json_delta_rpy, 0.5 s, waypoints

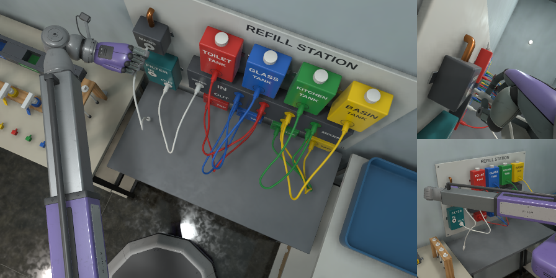R 783 109 1132, 22 -59 -78, -14 -81 58, 0, tips 21 36 104, 21 59 104, 7 32 69, -8 29 64, -17 31 56. Base. Camera 377 -174 2017, 25 6 -97, 23 -97 -1

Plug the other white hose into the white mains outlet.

{"arm": {"position": {"x": 0.5, "y": -1.9, "z": -2.0}, "rotation": {"roll": 0.7, "pitch": 5.4, "yaw": -3.4}, "grip": 0.01, "thumb": {"thumb_x": 0.9, "thumb_y": 12.2, "thumb_z": -7.7}, "index": {"index_x": -0.1, "index_y": -12.2, "index_z": -7.3}, "middle": {"middle_x": 0.0, "middle_y": 0.5, "middle_z": -0.6}, "ring": {"ring_x": -0.3, "ring_y": 0.2, "ring_z": -1.1}, "little": {"little_x": 0.2, "little_y": 0.0, "little_z": 0.7}}, "base": {"forward": 0.1, "left": -0.2, "turn_left": 0.0}}
